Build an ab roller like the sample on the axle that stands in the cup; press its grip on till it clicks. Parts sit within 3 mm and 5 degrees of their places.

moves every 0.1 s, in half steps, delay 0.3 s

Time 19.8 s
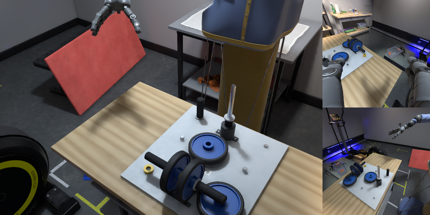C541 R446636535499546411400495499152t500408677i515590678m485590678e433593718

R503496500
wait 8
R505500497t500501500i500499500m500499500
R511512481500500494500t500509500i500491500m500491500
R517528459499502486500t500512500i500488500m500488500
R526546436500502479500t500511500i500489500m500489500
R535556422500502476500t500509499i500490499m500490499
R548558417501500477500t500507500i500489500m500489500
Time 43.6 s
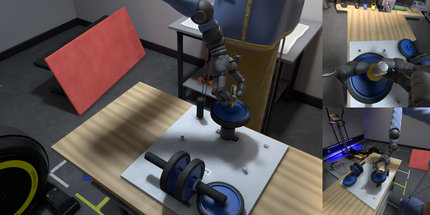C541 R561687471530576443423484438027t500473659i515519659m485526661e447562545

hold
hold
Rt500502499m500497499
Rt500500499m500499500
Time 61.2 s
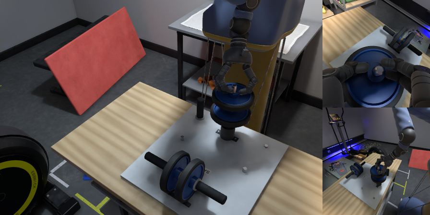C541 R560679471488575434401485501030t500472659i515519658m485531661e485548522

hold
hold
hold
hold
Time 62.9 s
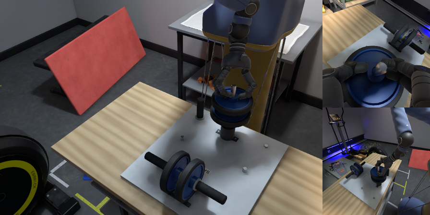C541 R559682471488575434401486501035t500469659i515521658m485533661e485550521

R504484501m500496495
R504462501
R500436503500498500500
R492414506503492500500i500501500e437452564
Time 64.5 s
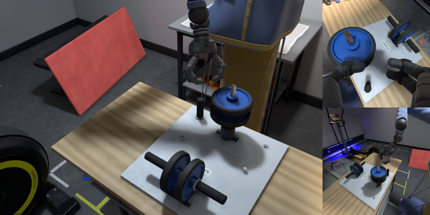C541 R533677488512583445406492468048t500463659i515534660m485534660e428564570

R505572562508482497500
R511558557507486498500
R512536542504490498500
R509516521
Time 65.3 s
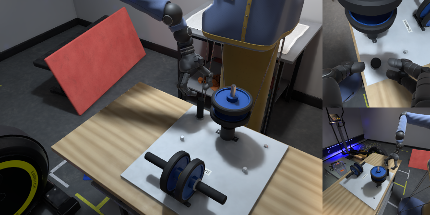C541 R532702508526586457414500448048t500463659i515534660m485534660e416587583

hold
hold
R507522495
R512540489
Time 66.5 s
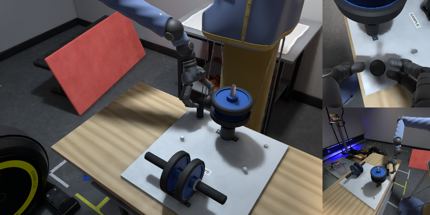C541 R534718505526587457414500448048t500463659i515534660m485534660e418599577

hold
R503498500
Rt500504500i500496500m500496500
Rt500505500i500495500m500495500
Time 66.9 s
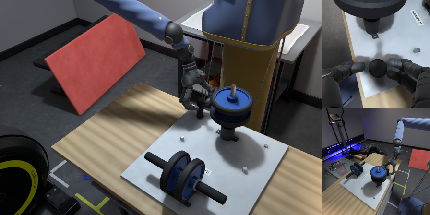C541 R534719505526586457414500448048t500463659i515534660m485534660e417601577

Ri500495500m500495500
Rt500505499i500495500m500495500
Rt500506499i500495500m500495500
Ri500495500m500495500
Rt500503500i500495500m500495500
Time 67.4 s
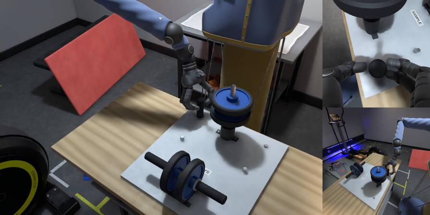C541 R534720505526586457414500448039t500468659i515530660m485530660e417601577

Rt500502500i500495500m500495500
Rt500502500i500495500m500495500
Rt500503500i500495500m500499500
Rt500498500i500495500m500501500
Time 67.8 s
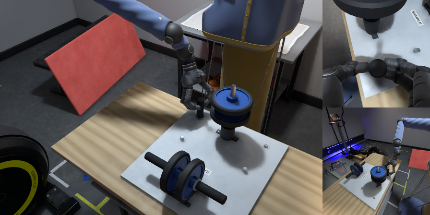C541 R534720505526586457414500448028t500473658i515524660m485524660e417601577

Rt500503498i500497498m500496498
Rt500513494i500490495m500488495
Rt500518491i500488493m500485493
R504494501
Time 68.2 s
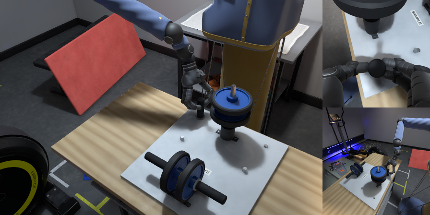C541 R534719505526586457414500448026t500473659i515520661m485523660e417601577

R504474501t500517491i500486493m500483492
R504450498t500519490i500484492m500481491
R499428492500506500500t500521489i500483491m500479490
R494416479500512500500t500522488i500482491m500478489e510426498
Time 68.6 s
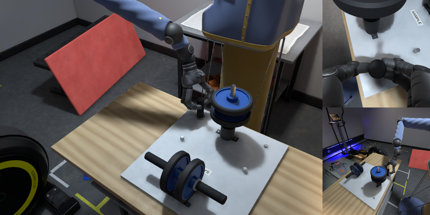C541 R534719505526586457414500448022t500476658i515519659m485522660e417600577

R492404469500520500500t500520489i500484492m500480490e518406492
R492396464500528500500t500522487i500482490m500478488e526398485
R496392459502532501500e534392479
R498388456502532501500e545386475
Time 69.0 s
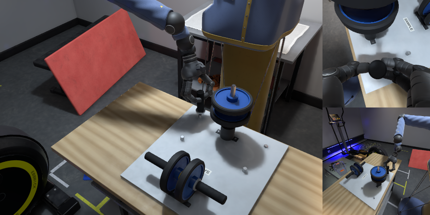C541 R533704502523586455411500453022t500476658i515519660m485522660e420584575

R507390456500532500500e553388475
R512390455499532502500e560388473
R522392453499532502500e570394468
R533396452500532500500e578398464
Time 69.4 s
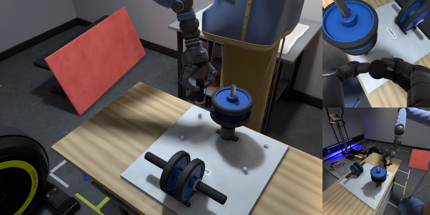C541 R531682493513587452403500474022t500476658i515519660m485522660e429560570

R549404452502532501500e592402455
R563414451502532501500e602418443
R582438457499530502500e608446424
R595456463499530502500
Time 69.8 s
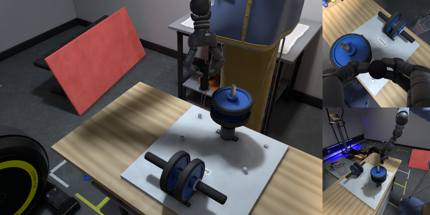C541 R535661483502587450400501497022t500476658i515519660m485522660e447538562

R592480473500524500500
R579496481500516500500
R548504491499508502500
hold
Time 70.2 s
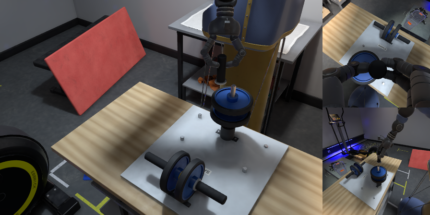C541 R553649474490587452402500521022t500476658i515519660m485522660e471527546

Rt500519490i500484492m500480489
Rt500516492i500487493m500482490
Rt500515493i500488494m500483491
R504506498504500501500
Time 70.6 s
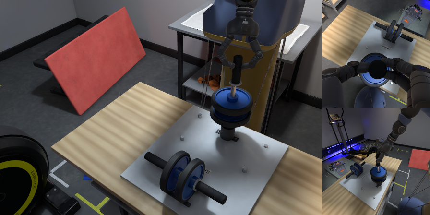C541 R559649472487587452403499524022t500476658i515519660m485522660e478526541

R504514498509500502500
R501520498507500504500
R502524501
R503532503
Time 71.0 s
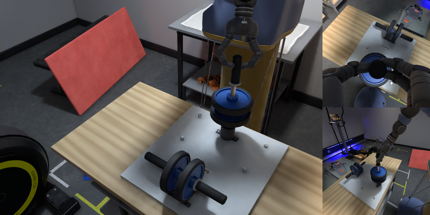C541 R559651472487587453403499524022t500476658i515519660m485522660e479527539

R503540503
R503542500e501526480
R503540500
R504534501
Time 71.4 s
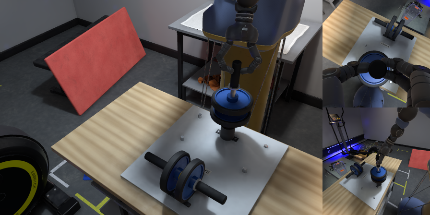C541 R559657472486588455403497524022t500476658i515519660m485522660e480531536

R503526503
R504520501
R503526500t500517492i500486493m500481490
R501526498t500520489i500484491m500481491
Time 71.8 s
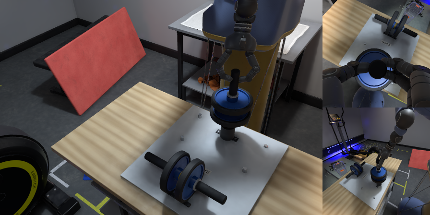C541 R559664472486588455403497524022t500476658i515519660m485522660e481535532

Rt500523488i500483491m500479490
R501514498m500479491
R503502500t500522489
R503492500
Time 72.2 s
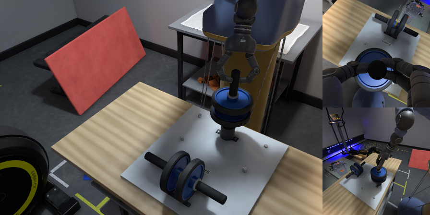C541 R559665472486588455403497524022t500475656i515518658m485523659e480536532

R503484500
R504482501
hold
R505490504i500482490m500478489
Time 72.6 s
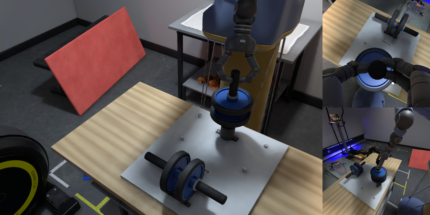C541 R559665472486589456403497524022t500476657i515518659m485522660e480535533

hold
hold
R503502500t500514493i500488494m500486493
R503508500t500502499i500498499m500497499
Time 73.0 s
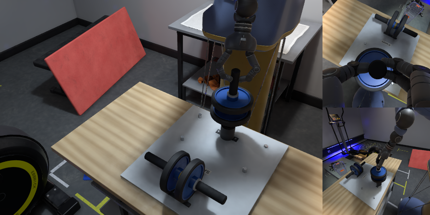C541 R559663472486588455403497524022t500476657i515518659m485522661e480534533

Rt500499500i500501500m500501500
R505494504t500497500i500502500m500503500
R508480515t500497500i500503500m500504500
R512460526t500494500i500508499m500507499e499470523
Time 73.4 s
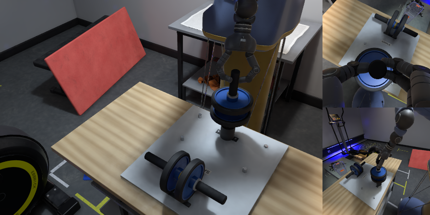C541 R558665472486588455403497524023t500475658i515519660m485522661e480535532

R514444536t500489503i500517503m500513504e501456533
R516436543t500488507i500520507m500513507e500454537
R516428546i500513507e499452541
R518424547t500496504i500505504e498448546
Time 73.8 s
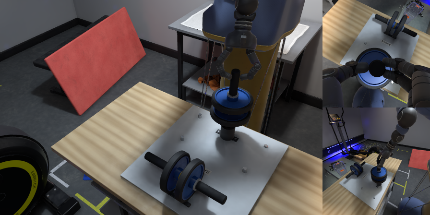C541 R560659476486588455403497524034t500470658i515525660m485528661e481529537

R519422548i500499501e499446550
R519422551e501442557
R518430544e517426570
R516444537e519430567
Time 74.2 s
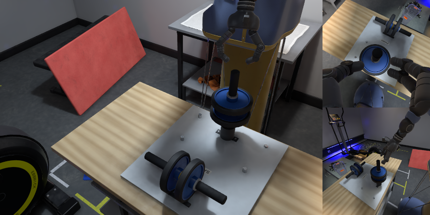C541 R562644485486588455403497524058t500460665i515541667m485539668e482517546

R511466520t500499501e507462541
Re495494512
hold
hold
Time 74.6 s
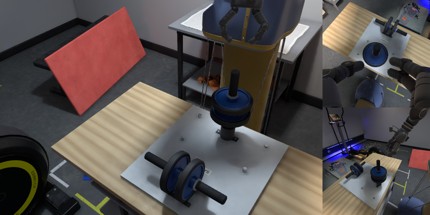C541 R565631494486588455403497524057t500460665i515540667m485539668e486504558

hold
hold
R506496505500500500500
R507498504
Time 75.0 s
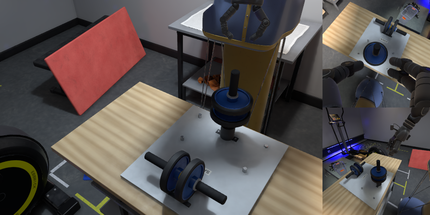C541 R565631493486588455403497524058t500459666i515540667m485539668e486504558

R506498502
hold
hold
hold
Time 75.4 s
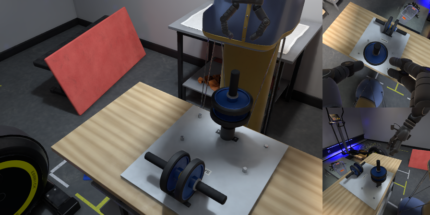C541 R566631494486588455403497524058t500459666i515540667m485539668e486504558

hold
hold
hold
hold
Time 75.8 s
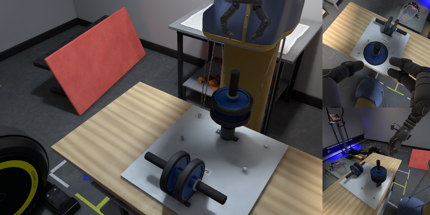C541 R565631494486588455403497524058t500459666i515540667m485539668e486504558

hold
hold
hold
hold
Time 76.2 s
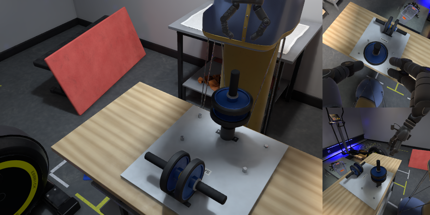C541 R566631494486588455403497524058t500459666i515540667m485539668e486504558

done
